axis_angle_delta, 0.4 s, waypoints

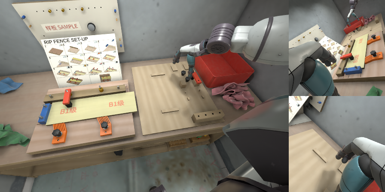R 535 -484 174, 1 1 -100, 100 -2 1, 112, tips 21 -8 153, 34 124 154, 9 124 155. L 636 511 242, 9 -34 -94, -22 91 -35, 119, tips 21 14 152, 30 -130 154, 6 -130 154. Base. Head -27 54. Camera 143 -34 654, 53 -27 -81, -46 -89 0

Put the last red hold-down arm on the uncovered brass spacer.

right position: -3.7 -12.4 -4.7; rotation: -0.04 0.03 -1.00 14.8; gripper: 11.2; thumb: 0.0 0.1 0.0; index: 0.0 0.0 0.0; middle: 0.0 0.0 0.0
left position: 0.0 0.0 0.0; rotation: 0.77 0.64 -0.07 0.1; index: 0.0 0.0 0.0; middle: 0.0 0.0 0.0
head: 0.1 0.0
